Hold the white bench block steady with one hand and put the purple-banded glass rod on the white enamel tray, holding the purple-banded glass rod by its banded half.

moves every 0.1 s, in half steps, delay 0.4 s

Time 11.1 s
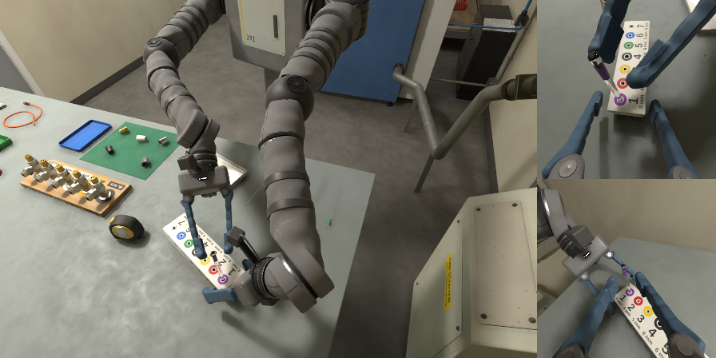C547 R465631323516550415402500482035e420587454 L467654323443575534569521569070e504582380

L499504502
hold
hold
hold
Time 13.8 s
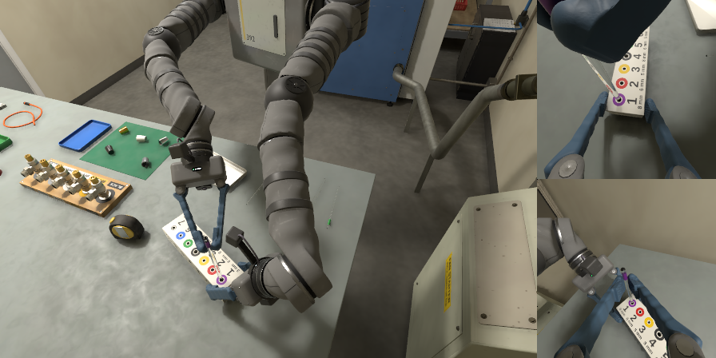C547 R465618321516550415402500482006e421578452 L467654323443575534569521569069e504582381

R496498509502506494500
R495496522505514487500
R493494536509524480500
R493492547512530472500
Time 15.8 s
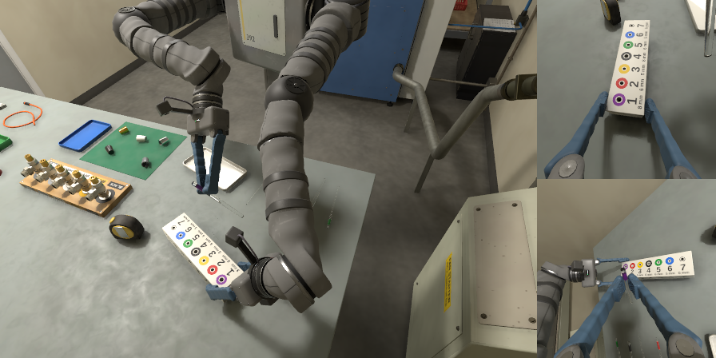C547 R459617355496567426432552551006e402568462 L467654323443575534569521569069e504582381

R490522570514536467500
R490522570514536467500
R490524570514536467500
R490524570516536468500
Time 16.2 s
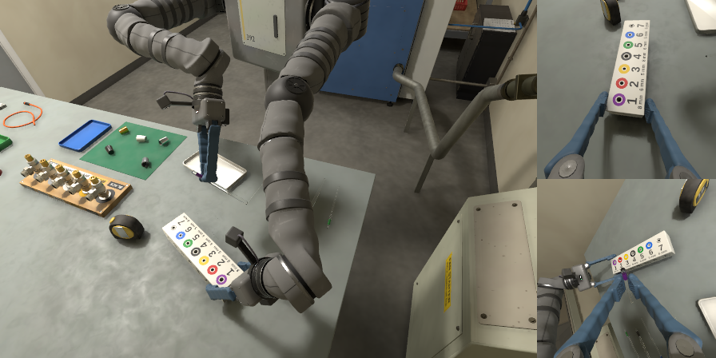C547 R458619365495573432451558565006e398568464 L467654323443575535569520569069e504582380

R489528571516536468500
R490528570515536470500
R490530570514536467500
R492532570514536467500
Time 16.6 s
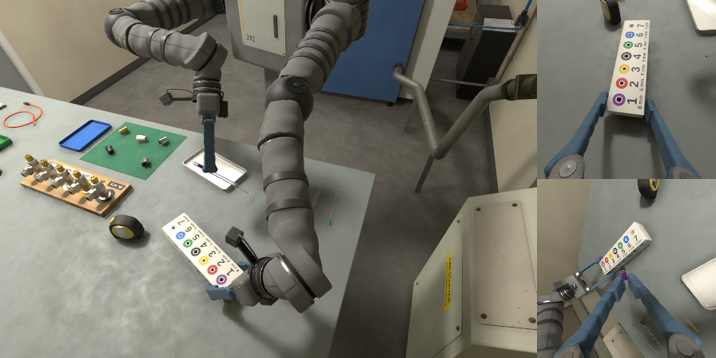C547 R456623376496578438476559577006e394571468 L467654323443575535569520569069e504582380

R490532570514536467500
R490534570514536467500
R492536569516536468500e475556539
R491536568516536468500
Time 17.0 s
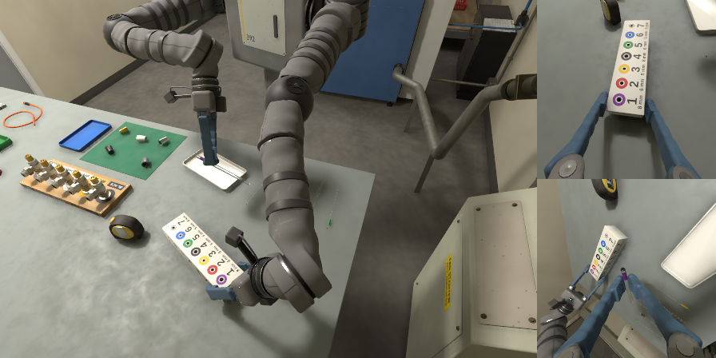C547 R455627387499583445502555583006e389576472 L467654323443575535569520569069e504582380

R491538566515536470500
R491538566513536469500
R492540564513536469500
R492542564514536467500
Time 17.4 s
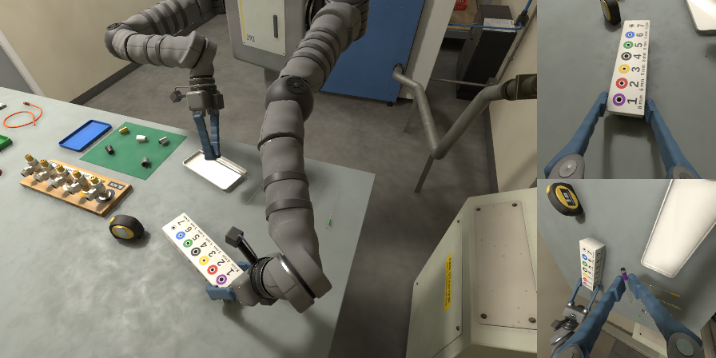C547 R453632398504587451528546584006e384583478 L467654323443575535569520569069e504582380

R493544562514536467500
R493544562514536467500
R494546560514536467500
R493544558514536467500
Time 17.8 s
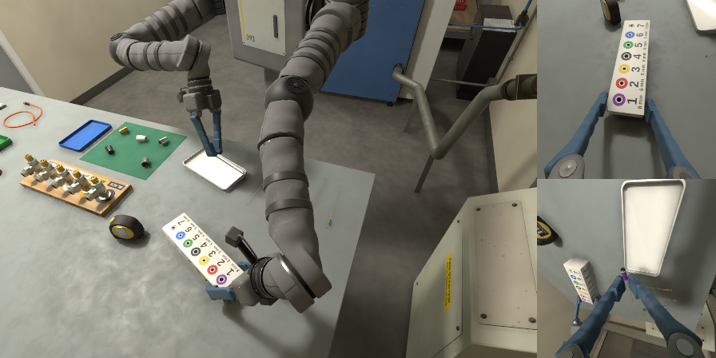C547 R452638409510589456551533579006e380592486 L467654323443575535569520569069e504582381

R495542552513532471500
R496536544511528474500
R497528533508522482500
R497520523507516488500
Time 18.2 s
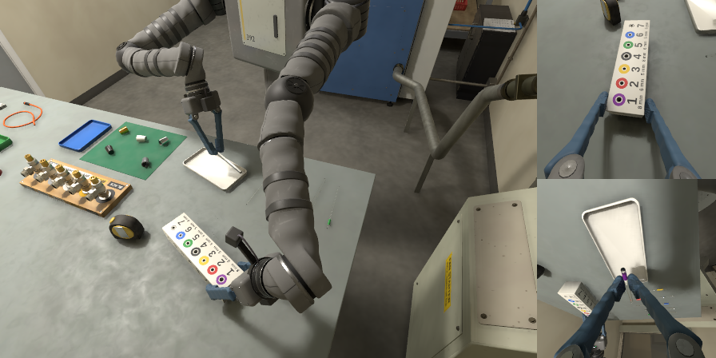C547 R451645418518590459571517569006e377603496 L467654323443575535569520569069e504582380

R499512513
hold
R499504502
hold
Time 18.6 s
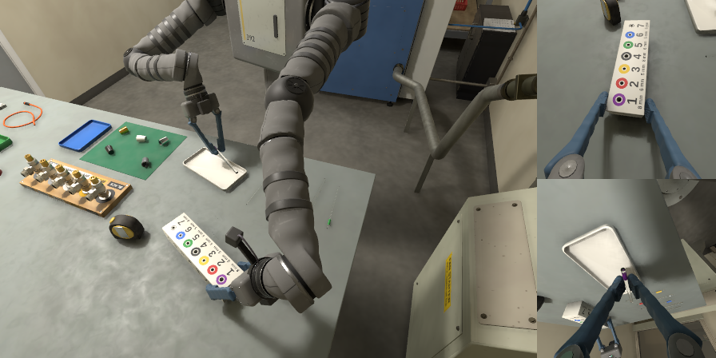C547 R450651425525589461582503558006e376611506 L467654323443575535569520569069e504582380

hold
hold
R494500498498490499500
R489500495498480499500
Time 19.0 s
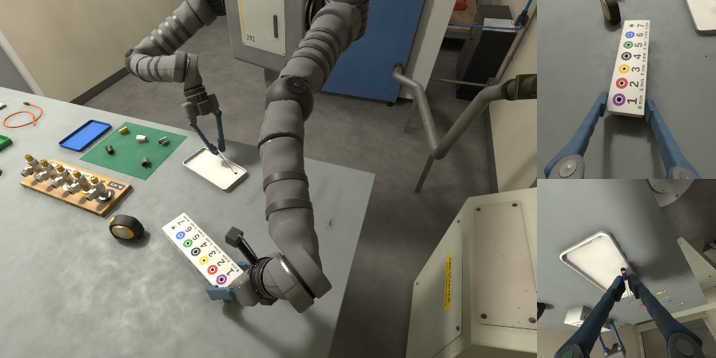C547 R450652426525589462583500556006e376613508 L467654323444575535569520569069e504582380

R480500491499466497500
R474498489501458498500
R471498487501452498500e488478503
R468498488500450500500e488476497
R466500488500448500500e491474492
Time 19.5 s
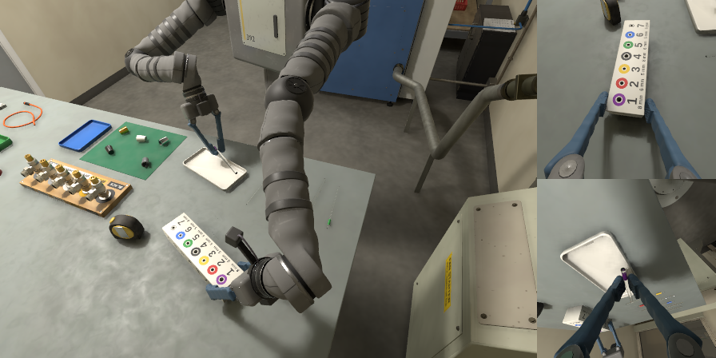C547 R450652426527589463581501559006e376613509 L467654323444575535569520569069e504582381

R466500488500450500500
R470500489500454500500
R475500492500460500500
R483500493500470500500
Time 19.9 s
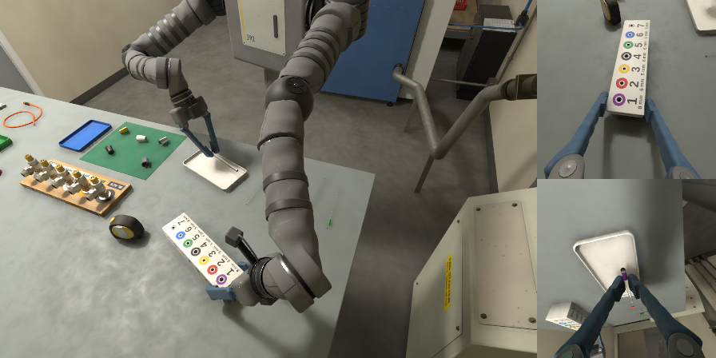C547 R446652425535589470564500577006e374609510 L467654323444575535569520569069e504582381

R489500495500478500500
hold
hold
R498500499
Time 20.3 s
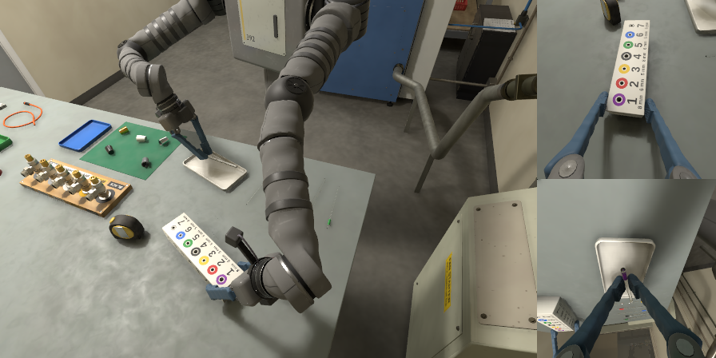C547 R441652423542589481542500591006e373605508 L467654323444575535569520569069e504582381

hold
hold
R498512499
R498524499
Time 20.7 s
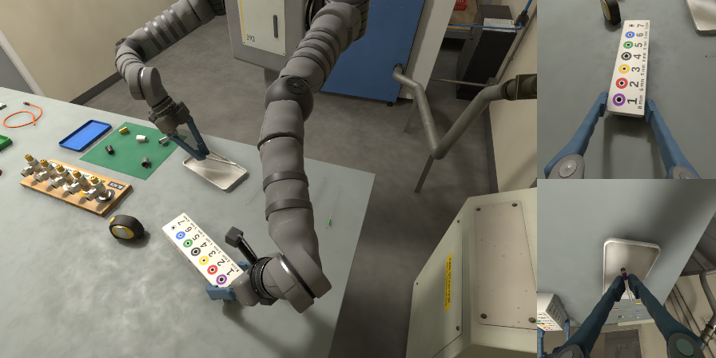C547 R439652422544589485534500594006e372603506 L467654323444575535569520569069e504582380

R500534500
R501536498
R501530498
R500522500500500500510
hold
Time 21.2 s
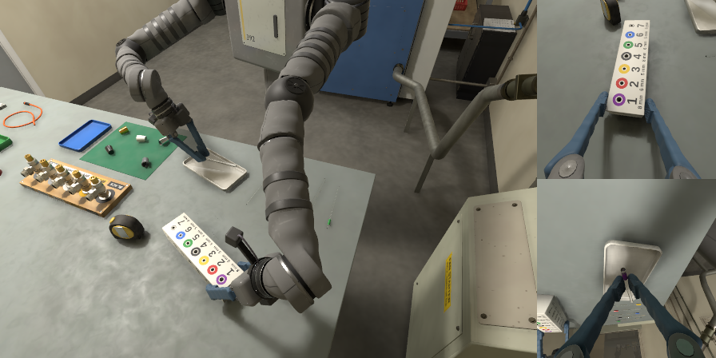C547 R439654422544589485534500594006e373604506 L467654323444575535569520569069e504582380

R500506500
hold
hold
hold
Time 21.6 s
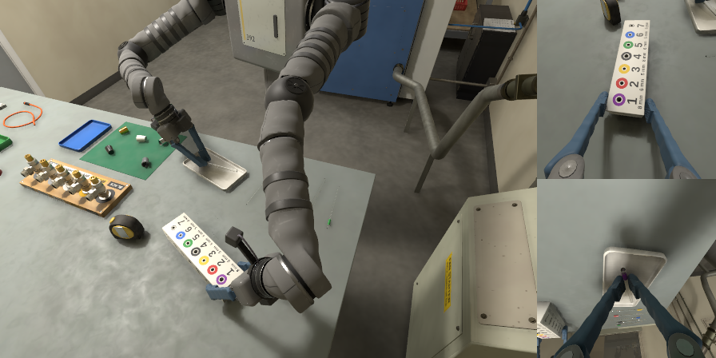C547 R439658422544589485533500594006e373606507 L467654323444575535569520569069e504582380

hold
hold
R500494500 L500504500497500501536
R497484501
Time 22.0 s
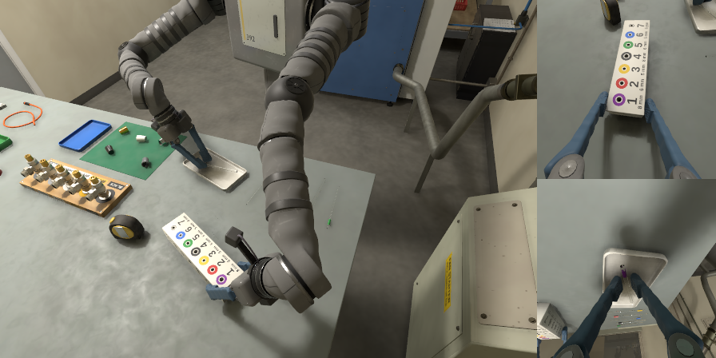C547 R439659422544589485534500594016e373606507 L467654323444575535569520569069e504582380

R495468502
R492452503500500500540
R492434503500500500540
R490422502500500500540 L501496498500500500500
R488416503500500500540 L503490497
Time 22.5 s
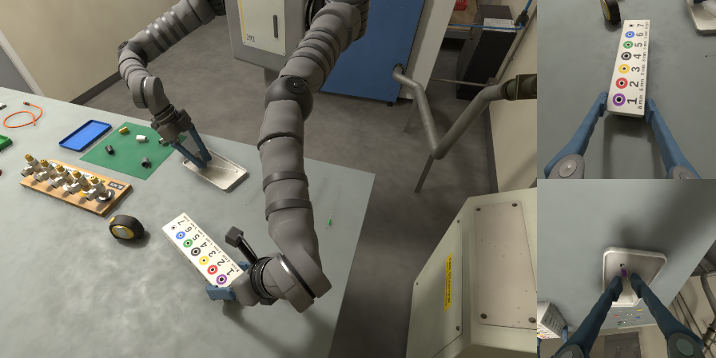C547 R439658422544589485534500594016e373606507 L467655323444575534569520569078e504582381

R488414503500500500540 L506478496
R488418503500500500539 L512456492
R491424505e492464494 L517434490
R492434503e493470495 L521414487
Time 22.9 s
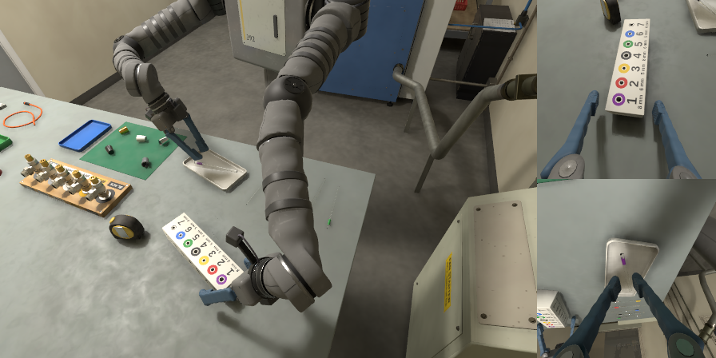C547 R437646423544589484534500594048e371599506 L467654323443575534569521569105e503582381

R494446504e495476496 L523402486
R495458502 L523410488
R496472500 L520426489
R497482501 L514454493
